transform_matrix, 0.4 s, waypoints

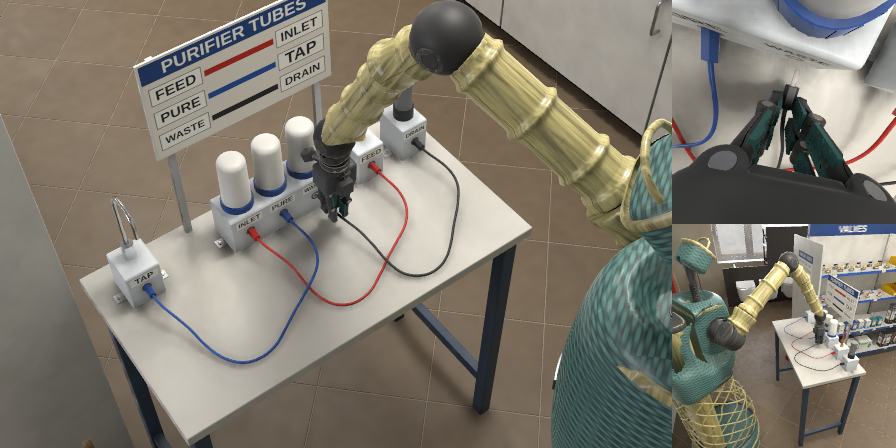R 751 -384 65, 6 -4 -100, -57 -82 0, 16. Camera 187 924 1707, 25 -59 -77, -93 -36 -3
matrix: 0.822 -0.567 0.057 0.751 -0.565 -0.824 -0.044 -0.384 0.072 0.003 -0.997 0.065; gripper: 0.016

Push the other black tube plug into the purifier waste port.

matrix: 0.828 -0.559 0.046 0.765 -0.558 -0.829 -0.039 -0.385 0.060 0.007 -0.998 0.065; gripper: 0.000
